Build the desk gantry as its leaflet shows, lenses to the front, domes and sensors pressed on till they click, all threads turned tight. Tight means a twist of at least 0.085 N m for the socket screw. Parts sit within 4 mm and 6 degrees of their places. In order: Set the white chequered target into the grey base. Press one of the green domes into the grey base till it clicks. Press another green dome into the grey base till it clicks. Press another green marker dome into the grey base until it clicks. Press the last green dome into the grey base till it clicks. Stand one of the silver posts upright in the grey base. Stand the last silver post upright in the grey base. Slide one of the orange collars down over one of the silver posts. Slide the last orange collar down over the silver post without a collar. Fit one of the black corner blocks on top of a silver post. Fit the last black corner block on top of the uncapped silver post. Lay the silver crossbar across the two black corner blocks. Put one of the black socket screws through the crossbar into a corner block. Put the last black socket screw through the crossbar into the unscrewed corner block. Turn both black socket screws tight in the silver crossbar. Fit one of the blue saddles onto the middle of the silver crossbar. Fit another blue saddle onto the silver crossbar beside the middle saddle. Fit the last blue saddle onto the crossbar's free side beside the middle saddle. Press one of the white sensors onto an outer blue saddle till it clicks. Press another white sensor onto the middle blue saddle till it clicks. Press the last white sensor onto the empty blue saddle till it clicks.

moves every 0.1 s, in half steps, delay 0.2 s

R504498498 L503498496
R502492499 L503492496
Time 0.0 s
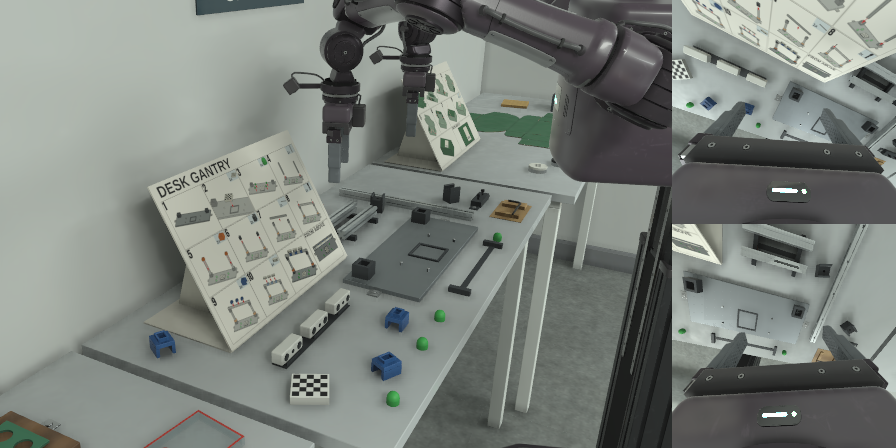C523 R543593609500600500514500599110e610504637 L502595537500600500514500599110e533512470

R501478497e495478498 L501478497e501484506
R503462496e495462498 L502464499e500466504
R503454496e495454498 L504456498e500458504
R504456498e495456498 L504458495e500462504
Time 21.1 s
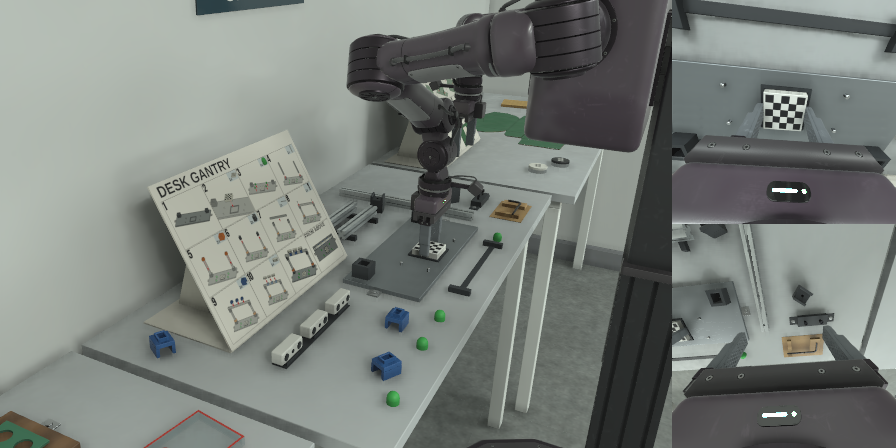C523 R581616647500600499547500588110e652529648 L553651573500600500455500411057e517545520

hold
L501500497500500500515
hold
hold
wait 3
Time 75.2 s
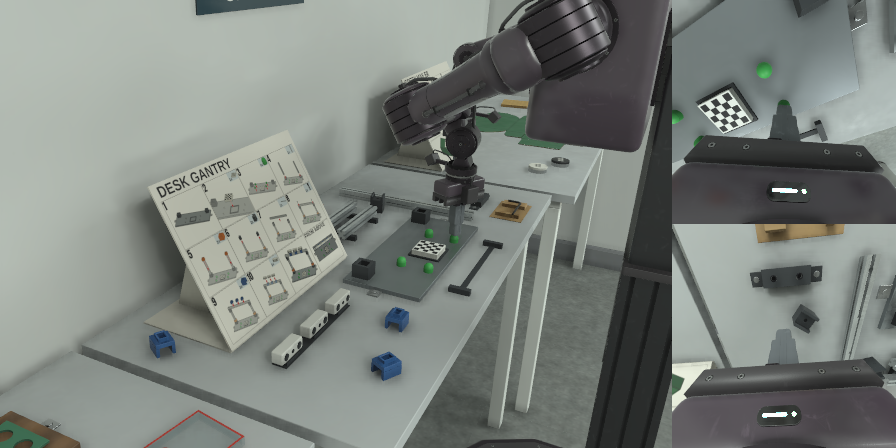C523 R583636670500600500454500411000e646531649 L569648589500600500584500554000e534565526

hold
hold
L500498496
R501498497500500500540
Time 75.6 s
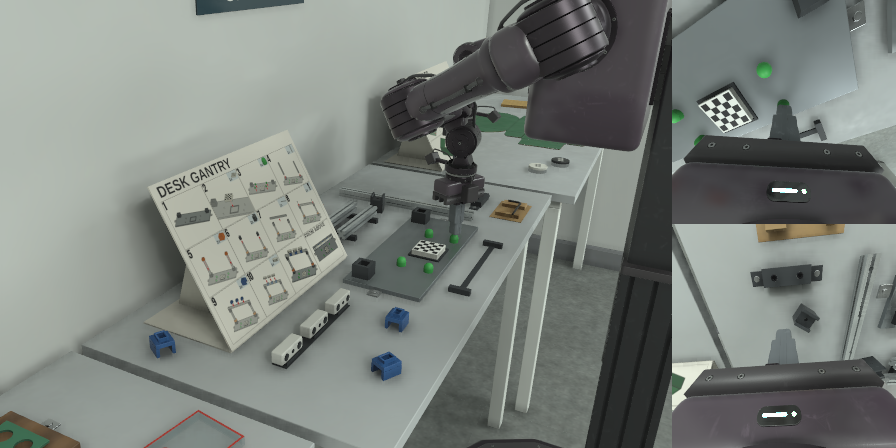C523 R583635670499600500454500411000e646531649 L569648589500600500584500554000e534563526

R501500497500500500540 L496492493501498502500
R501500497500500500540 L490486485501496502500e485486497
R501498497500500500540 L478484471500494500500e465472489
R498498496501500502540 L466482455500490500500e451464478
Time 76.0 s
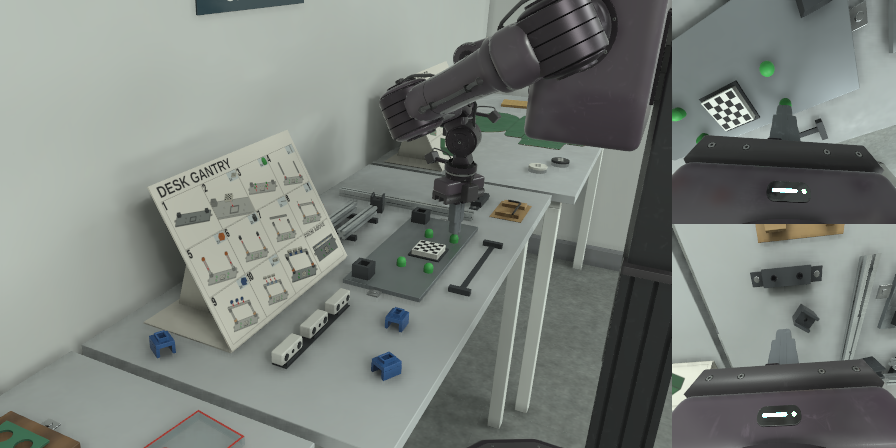C523 R584636670500600500454500411000e646531649 L568646587500600500584500555000e532562525

R490498489502494504537 L452484437500484500500e438454462
R478498480503486505500 L443486424500480500500e431446448
R462500465500474509500 L437488417499480498500e437462434
R445502454500464513500 L437490416499480498500e448484421
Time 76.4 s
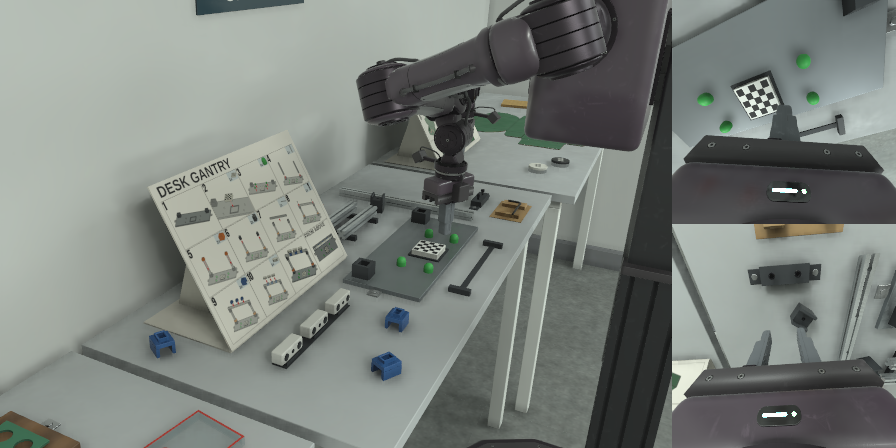C523 R581636668497600501459499409044e646531649 L558643575500600501577500564000e518552516

R430504442503456519500 L435492417500478500500e455490413
R421504433502448521500 L436494418500478500500e462490409
R417504430502446521500e465504507 L437494417500480500500e469484408
R417504430500446522500 L435492417500480500500
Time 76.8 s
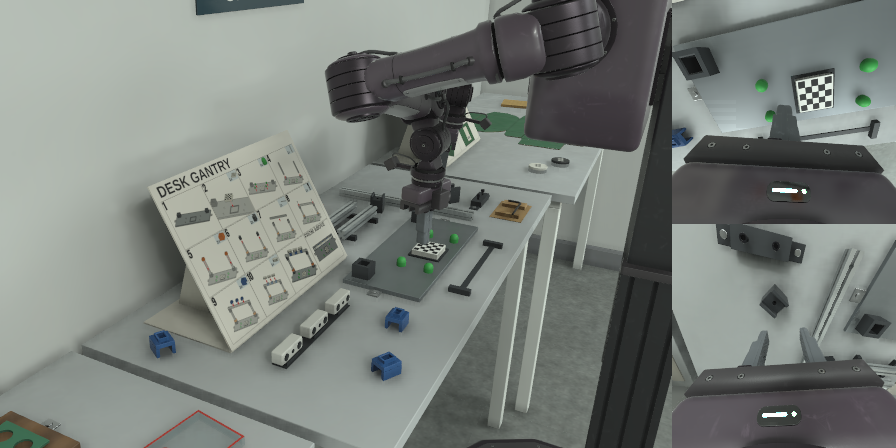C523 R566637656484599498491497400044e642533650 L543641556500600501565499576000e507549496

R417502430498446523500 L435492417498480501500
R421502428495446521500 L436492418498480501500
R420502427492446520500 L437492417500478500500
R419502425489446519500 L437492416500478500500
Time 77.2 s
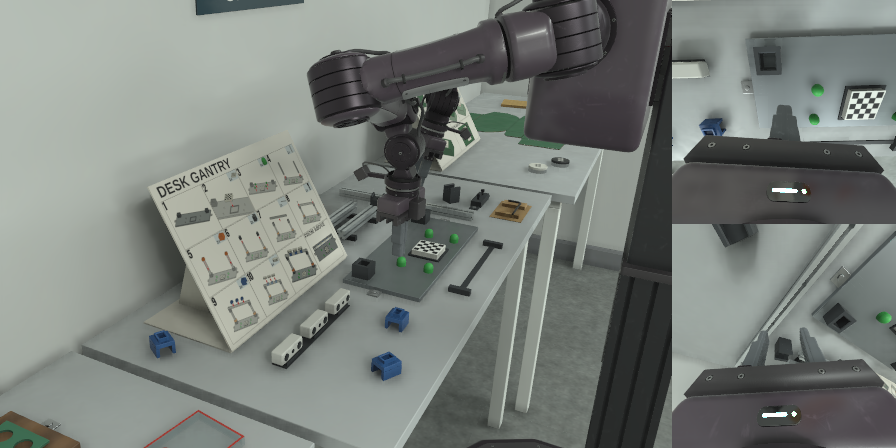C523 R548638641471595488533498406044e633535651 L529639538500600500553500585000e503545474

R421502426487448518500 L435492417500480500500e512472409
R424504426487448518500 L436492418500480500500
R428506429486448516500 L437492417500478500500
R434508433488452515500e409514477 L437492417500478500500
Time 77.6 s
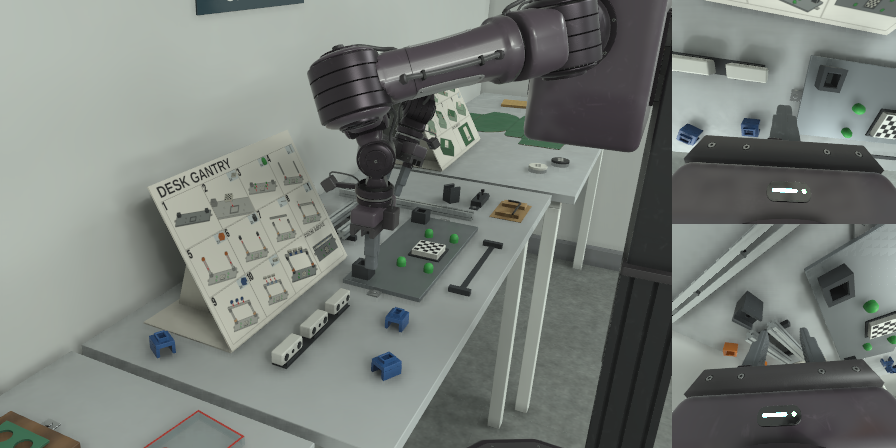C523 R532639627468589469565497424044e622538650 L516638523500600500540500592000e505541457

R448510446491462514500 L435492417500480500500
R463512463494472510500 L437492420500480500500
R480512479496484505500 L446492429500480500500
R493510490498494501500 L456492440498484501500
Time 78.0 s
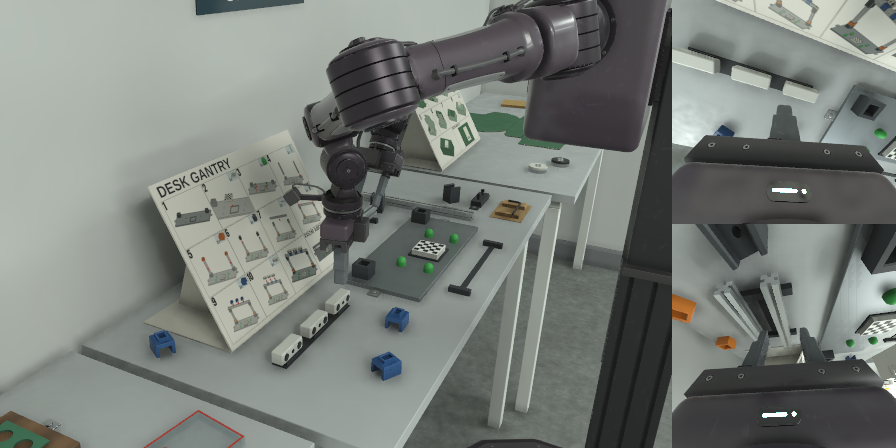C523 R517641613473582450587500451044e601542645 L500636502500600501523499597000e513536436

R501506497 L466494456498490501500
L480496474500494500500
R501498502499500503500 L492498488500496500500
hold
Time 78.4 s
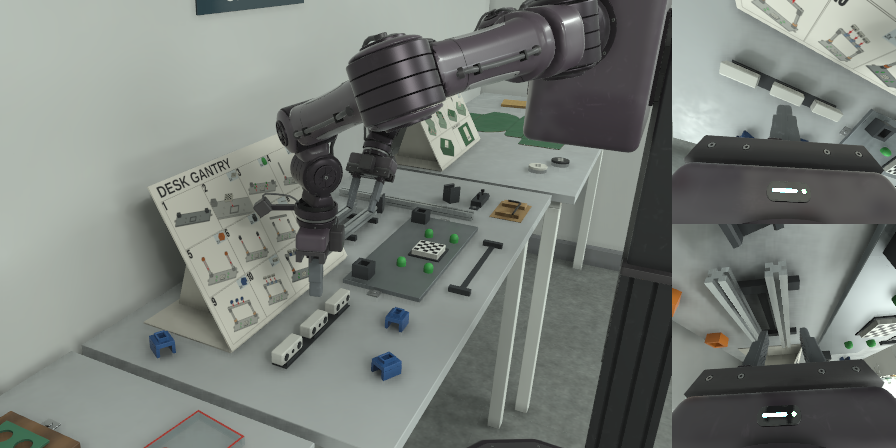C523 R516643611474582449589499454044e599543643 L492635492501600501514499599000e518534430

R503498501500500500500
hold
hold
hold
L503498501
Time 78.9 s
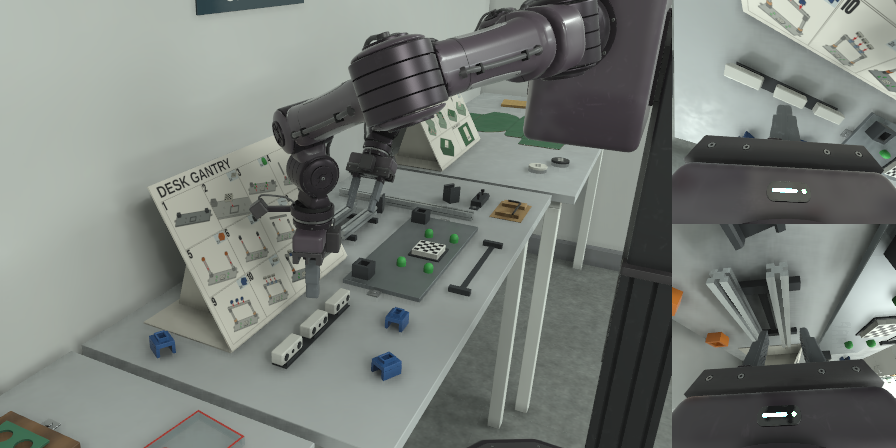C523 R516643611474582449589500454044e599543644 L492635492501600500513500599000e518534430

L504498503
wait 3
R504506500
R504516500
R503528501
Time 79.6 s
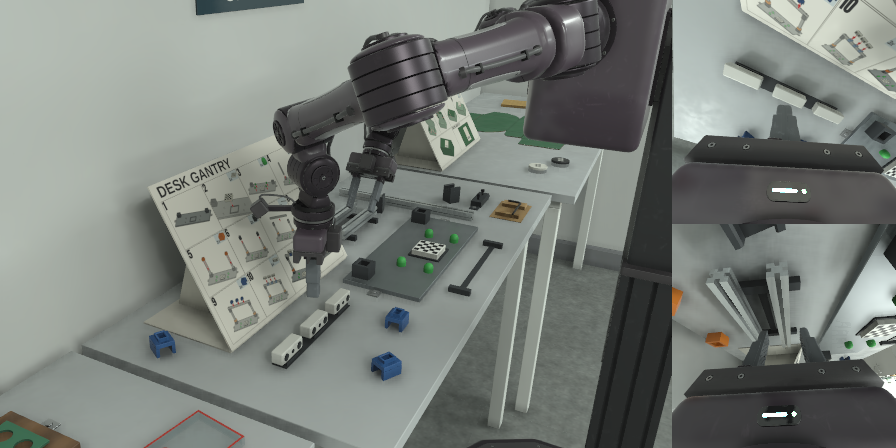C523 R516643611474582449589500454044e599543644 L492635492501600500513500599000e517534430

R503534501
R504530500
R504520500
R503510501
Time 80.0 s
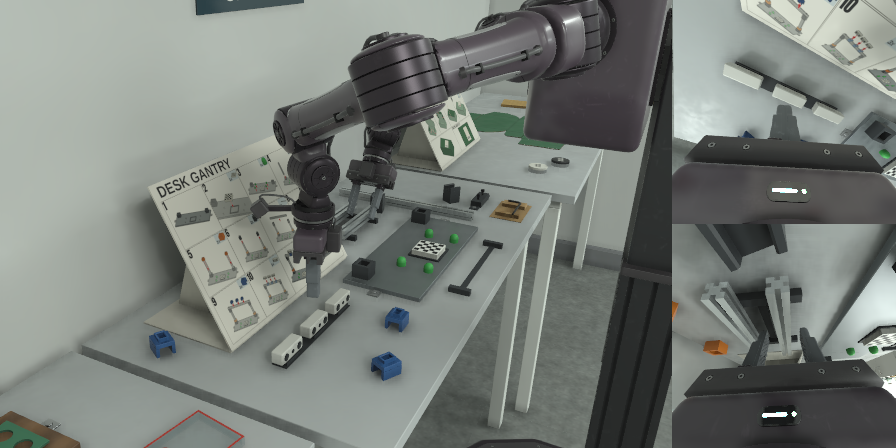C523 R516650612474582449589500454044e597547642 L492635492501600500513500599000e517534430

R503502501503502501500
hold
R503498501500500500500
hold
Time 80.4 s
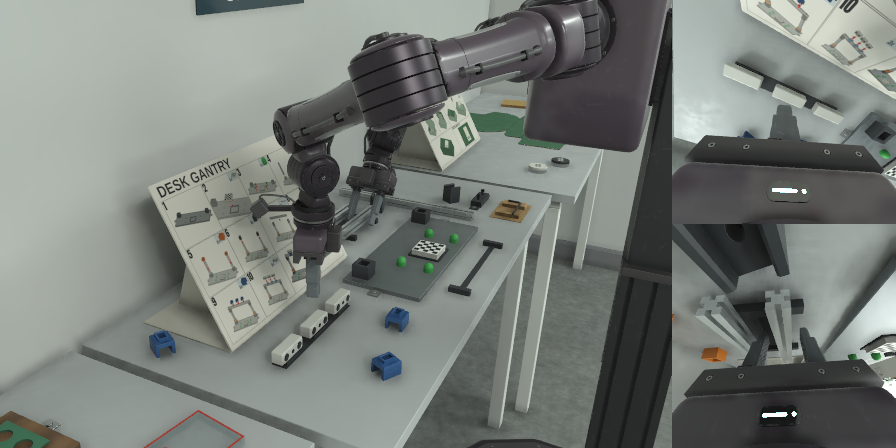C523 R516652612473582449589500454044e597547641 L492635492501600500513500599000e517534430

hold
R502498499500500500460
R502498499500500500460
R502498499500500500460
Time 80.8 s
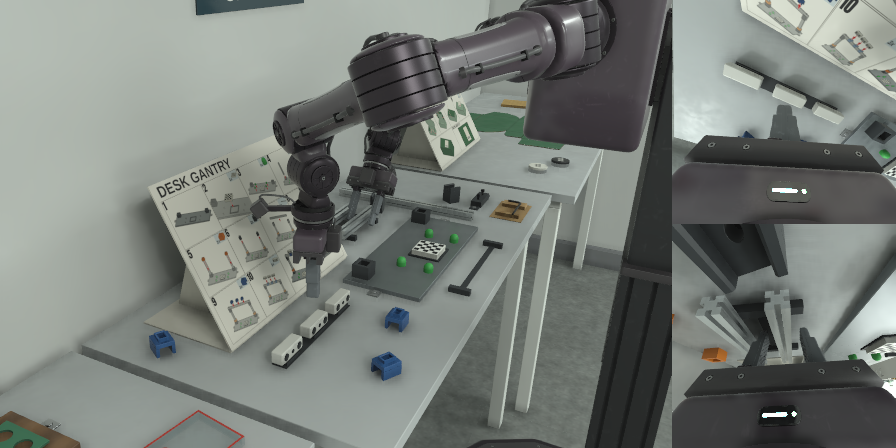C523 R516652612473582449589500454044e597547641 L492635492501600500513500599000e517534430

R503498501500500500460
hold
hold
R502496499
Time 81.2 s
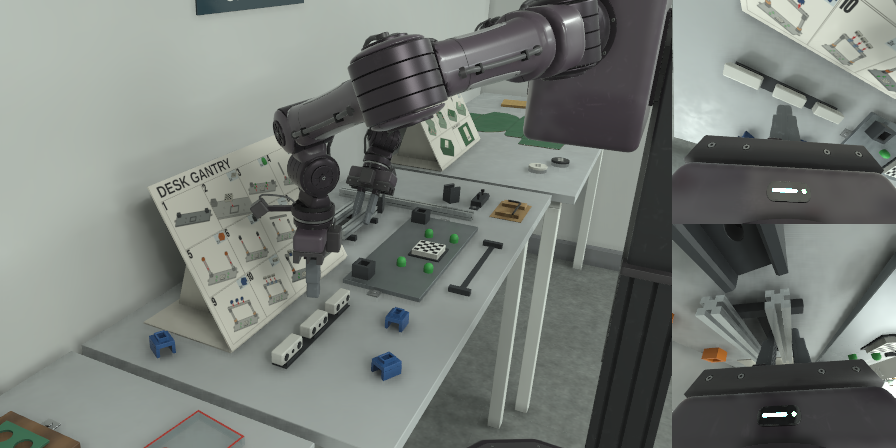C523 R516652612474582449589500454020e597547641 L492635492501600500513500599000e517534430

R502488499500502500500
R503478496502506499500
R503466492506516495500
R502456486508528489500
R502450481511542483500
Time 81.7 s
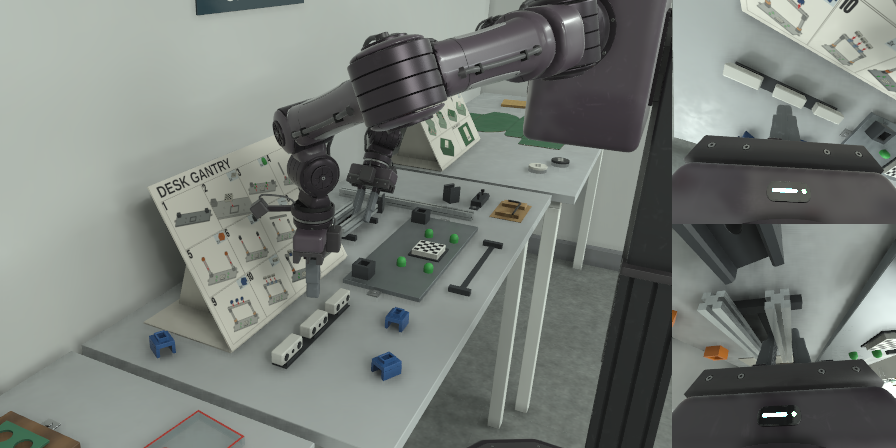C523 R516650612473583450588500452019e598546642 L492635492501600500513500599000e517534430

R502450477516552478500
R502456470518560473500
R503462467517564471500
R504468464513566469500
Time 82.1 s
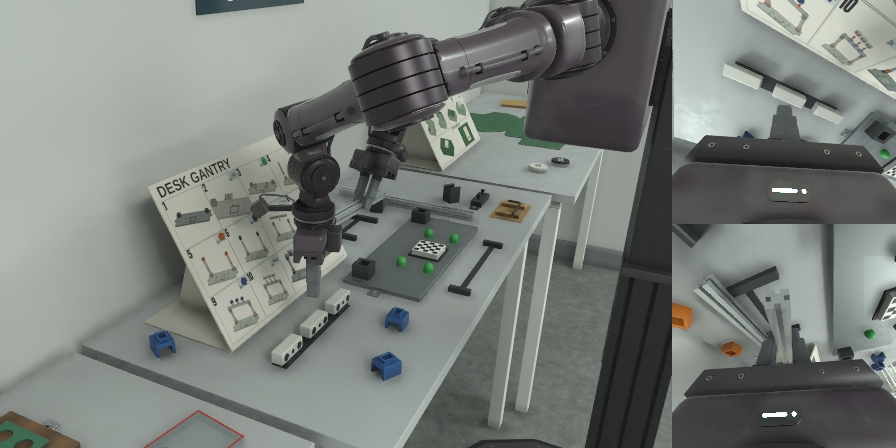C523 R516638607472591470564495424019e601541645 L492635492501600500513500599000e517534430

R506472459508566467500
R509474455503566467500
R509478453500566464500e425496451
R509480448495566464500e427474450
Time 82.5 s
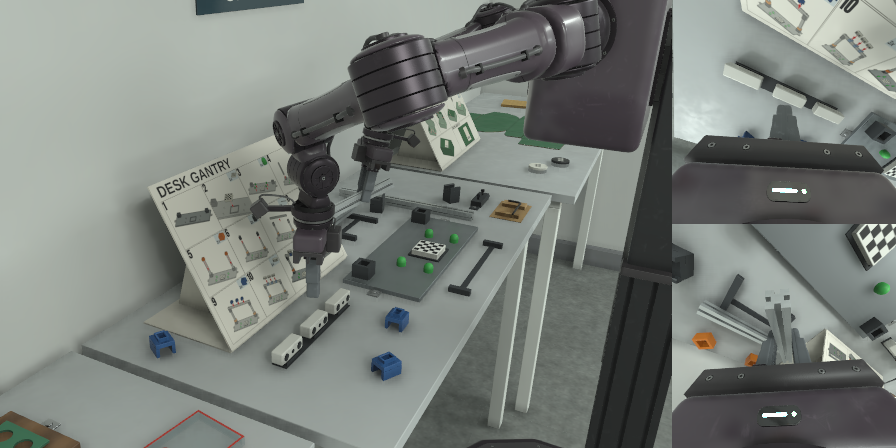C523 R517632599485598490518493402019e588540638 L492635492501600500513500599000e517534430

R510480445493566465500e428460447
R510480445492566466500e438458449
R509480444490566467500e451462453
R507480443486566469500e465472462
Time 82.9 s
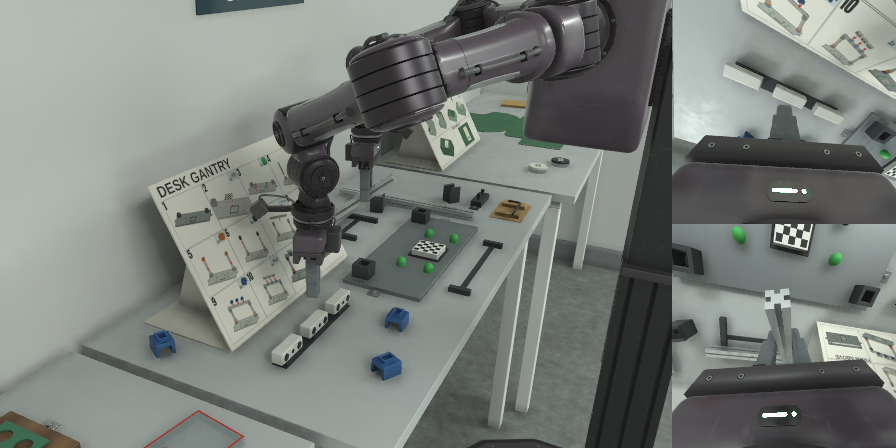C523 R519628587507599489466492406019e573533627 L492635492501600500513500599000e517534430

R506480441484566472500e482486478
R503480440477566478500e504512503
R502480438471564483500e526538525
R500480439468564490500e541552540
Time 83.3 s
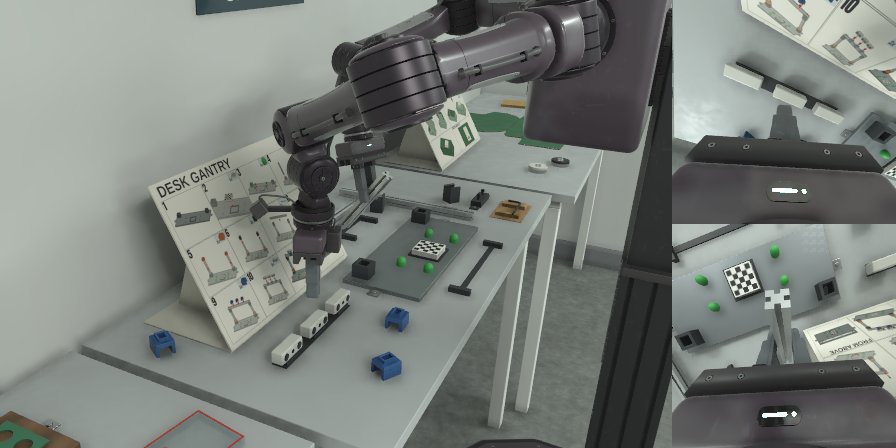C523 R519624575519595474428495431019e569529623 L492635492501600500513500599000e517534430

R496480439466566495500e558558547
R493478438462566497500
R492478441463566499500
R491482444465564498500
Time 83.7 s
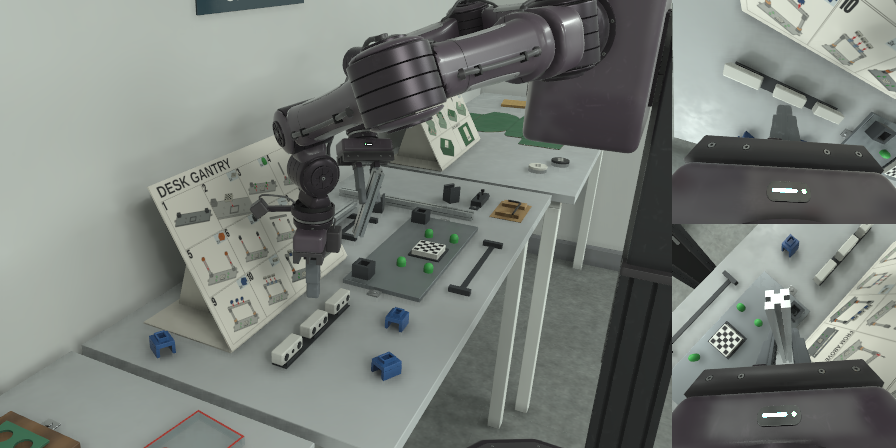C523 R518619560504581442402492482019e582543634 L492635492501600500513500599000e517534430

R491484446465562498500
R492492457470552499500
R495498469479540499500
R499504480487526500500
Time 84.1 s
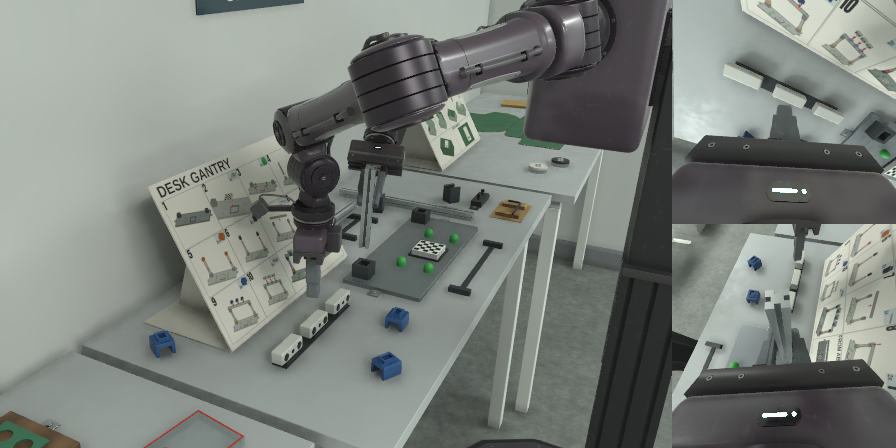C523 R516616548474564428405496530019e598557638 L492635492501600500513500599000e518534430

R500506491493514499500
hold
R502500499
hold
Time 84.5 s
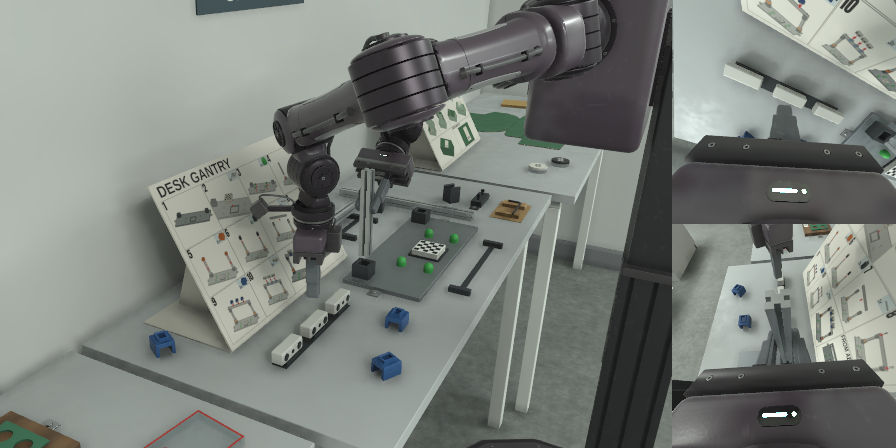C523 R515617544462558428411500546019e602562637 L492635492501600500513500599000e517534430

hold
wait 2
R504498503
hold
hold
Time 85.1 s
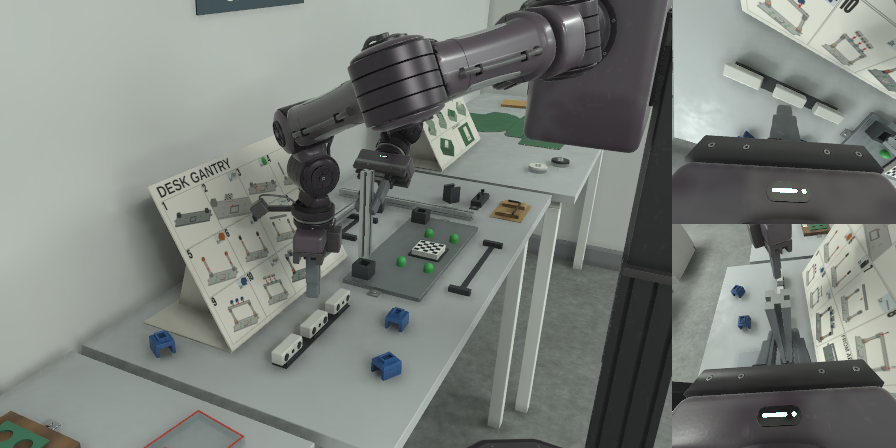C523 R515617544463558428411500546019e601562637 L492635492501600500513500599000e517534430

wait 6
R503506501498500501500
R503512501
R503516501
R503516501499500503500
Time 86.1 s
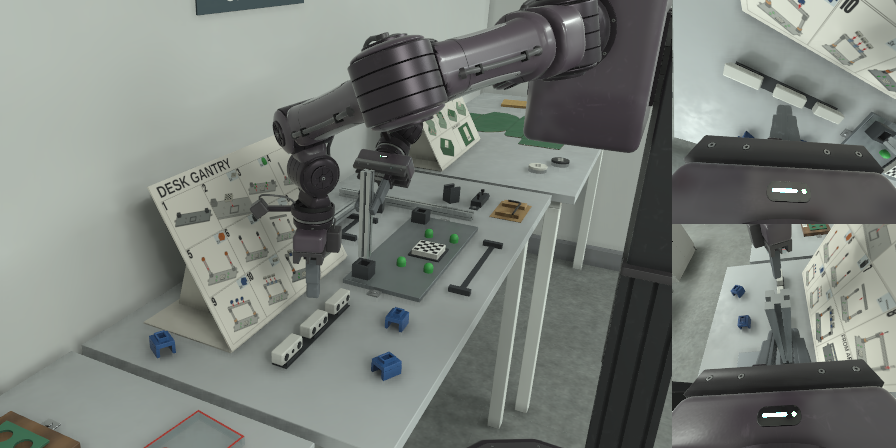C523 R515618544462558428411500546019e602562637 L492635492501600500513500599000e517534430

R503516501
R503514501
R503518501
R503522501
